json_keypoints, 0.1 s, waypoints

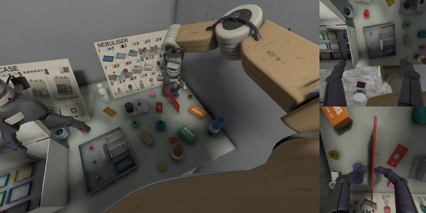R 503 -267 58, 0 0 -100, 0 100 0, 20, tips 0 -18 146, 0 18 146. L 311 171 261, 0 0 -100, 0 -100 0, 126, tips 0 75 146, 0 -74 147. Base. Camera 88 -29 566, 56 -23 -80, -38 -92 0
{"right": {"points": [503.4, -266.8, 178.1, 503.3, -286.9, 58.1, 503.3, -247.2, 58.0], "thumb": [0.0, -18.4, 146.0], "index": [0.0, 17.9, 146.5]}, "left": {"points": [311.4, 170.7, 380.8, 311.2, 97.8, 260.7, 311.2, 243.9, 260.9], "thumb": [0.0, 74.6, 146.0], "index": [0.0, -74.1, 146.5]}, "base": [0.0, 0.0, 0.000]}

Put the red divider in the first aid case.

{"right": {"points": [503.6, -267.3, 178.3, 503.6, -281.5, 58.3, 503.6, -252.7, 58.4], "thumb": [0.0, -13.4, 146.0], "index": [0.0, 12.9, 146.5]}, "left": {"points": [311.8, 170.4, 380.6, 311.6, 97.5, 260.5, 311.6, 243.6, 260.7]}, "base": [0.6, -0.5, -0.001]}
